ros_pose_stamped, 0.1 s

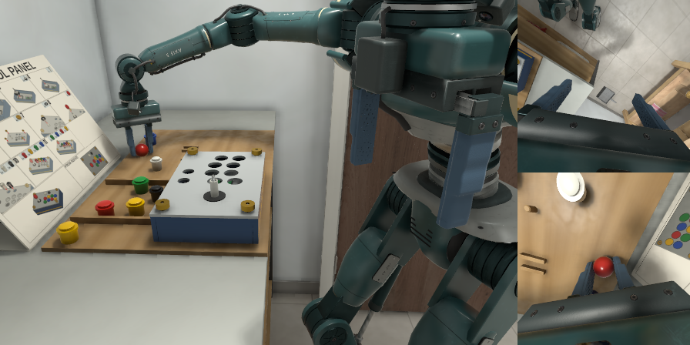R 528 -471 26, 0 0 -100, 99 16 0, 32. L 335 289 256, 0 0 -100, 0 100 0, 110. Base. Camera 546 537 401, -29 -86 -42, -95 32 -1
right_pose: {position: {x: 0.5276, y: -0.4711, z: 0.0262}, orientation: {x: 0.647, y: 0.763, z: 0.001, w: 0.000}}
right_gripper: {position: 0.0324}
left_pose: {position: {x: 0.3349, y: 0.2895, z: 0.2557}, orientation: {x: 0.000, y: -1.000, z: 0.000, w: 0.000}}
left_gripper: {position: 0.1100}
base: {forward: 0.0000, left: 0.0000, turn_left: 0.000}

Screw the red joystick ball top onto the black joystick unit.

right_pose: {position: {x: 0.5276, y: -0.4711, z: 0.0312}, orientation: {x: 0.647, y: 0.763, z: 0.001, w: 0.000}}
right_gripper: {position: 0.0002}
